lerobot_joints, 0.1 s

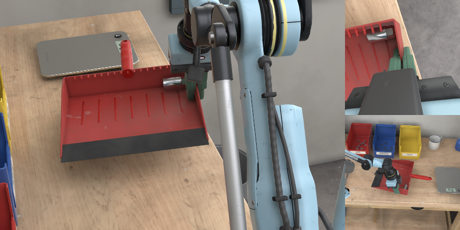R joints 52 39 116 -1 75 2, 325 -428 89, 14 -22 -96, -81 -59 2, 7. Camera -83 372 656, 41 -71 -57, -87 -49 -1
{"j1.pos": 52.2, "j2.pos": 38.9, "j3.pos": 116.0, "j4.pos": -1.5, "j5.pos": 74.8, "j6.pos": 2.0, "grip.pos": 8}

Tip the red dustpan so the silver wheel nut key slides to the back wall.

{"j1.pos": 49.8, "j2.pos": 37.7, "j3.pos": 113.0, "j4.pos": -6.7, "j5.pos": 75.3, "j6.pos": 4.5, "grip.pos": 0}
